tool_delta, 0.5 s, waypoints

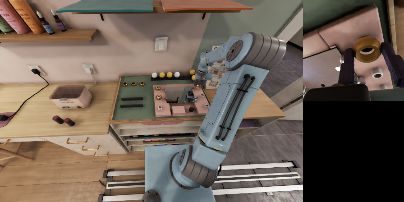R 326 506 560, 0 100 0, 99 0 -13, 40. Base. Camera 576, 0 79 62, 100 0 0

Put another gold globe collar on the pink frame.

R500500514500500500491
